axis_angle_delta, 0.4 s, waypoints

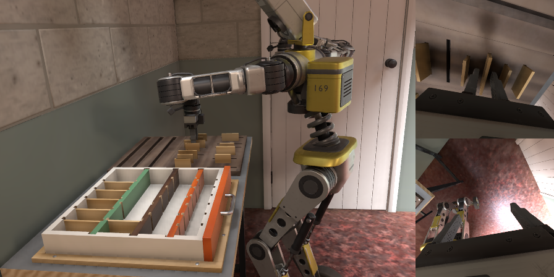R 270 -395 210, 0 0 -100, 0 -100 0, 110. L 414 153 24, 0 0 -100, 43 -90 0, 26. Base. Camera -431 1212 455, 57 -77 -30, -82 -58 -6

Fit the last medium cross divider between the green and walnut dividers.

left position: 0.1 0.0 0.0; gripper: 0.0
base: 0.0 0.0 0.0
